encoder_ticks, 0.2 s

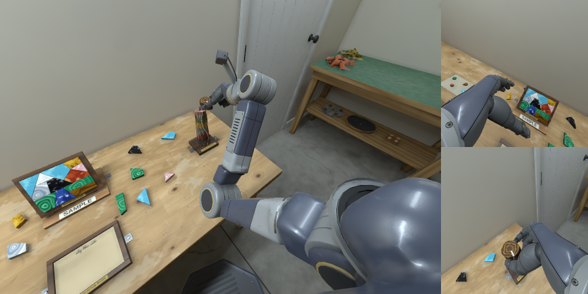R joints -25 54 39 105 -9 -97 33, 592 -166 1071, 41 63 -66, 80 -59 -7, 23, tips 15 20 124, 15 70 125, 6 45 63, -10 42 56, -22 42 51. L joints 98 45 -32 130 62 -97 65, 361 422 1086, 66 -38 -64, -50 -87 0, 96, tips 15 12 123, 21 -106 124, 4 -106 125, -13 -107 122, -28 -104 102. Torso joints 536. Base. Head -21 48. Camera 106 -27 1396, 62 -24 -74, -36 -93 0
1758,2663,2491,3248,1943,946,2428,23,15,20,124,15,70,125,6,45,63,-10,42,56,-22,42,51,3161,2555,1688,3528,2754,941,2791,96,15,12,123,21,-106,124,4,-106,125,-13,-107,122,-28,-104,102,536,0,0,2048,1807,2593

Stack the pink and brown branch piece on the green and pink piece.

1812,2708,2506,3166,2026,911,2353,7,17,40,120,18,52,120,6,45,62,-11,42,57,-21,41,52,3162,2555,1688,3528,2754,941,2791,96,15,12,123,21,-106,124,4,-106,125,-13,-107,122,-28,-104,102,536,0,0,2048,1807,2593
